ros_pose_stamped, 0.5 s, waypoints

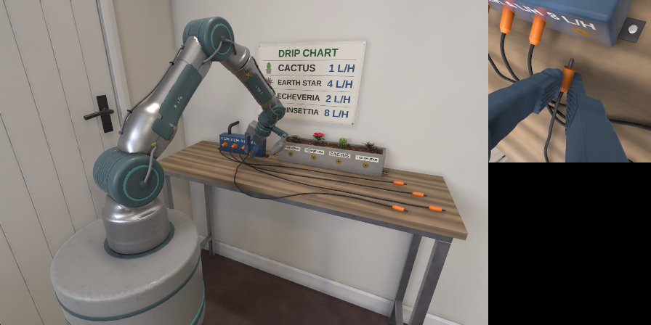R 636 2 35, 15 46 -87, 12 -89 -45, 11. Base. Camera -310 -525 432, 80 48 -37, 51 -86 -1
pose: {position: {x: 0.6361, y: 0.0024, z: 0.0353}, orientation: {x: -0.967, y: -0.038, z: -0.087, w: 0.237}}
gripper: {position: 0.0105}
base: {forward: 0.0000, left: 0.0000, turn_left: 0.000}

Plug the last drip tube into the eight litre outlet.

pose: {position: {x: 0.6357, y: 0.0045, z: 0.0345}, orientation: {x: -0.967, y: -0.039, z: -0.087, w: 0.236}}
gripper: {position: 0.0002}
base: {forward: 0.0002, left: 0.0000, turn_left: 0.000}
